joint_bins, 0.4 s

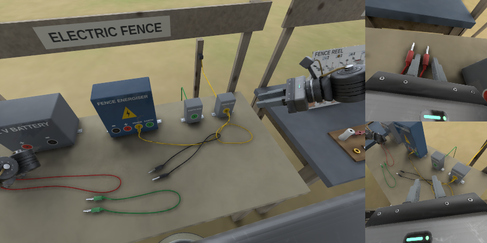R joints 26 94 -32 125 -30 15 -102, 457 -372 298, 51 64 -57, 79 -62 0, 30. L joints 39 46 -55 68 -26 -81 -48, 565 623 15, 19 81 -55, 97 -23 0, 30. Torso joints 838. Base. Camera 124 -20 679, 62 -16 -77, -25 -97 0

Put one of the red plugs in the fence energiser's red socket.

128 128 128 128 127 128 128 71 128 128 126 128 129 129 129 6 128 128 128 128
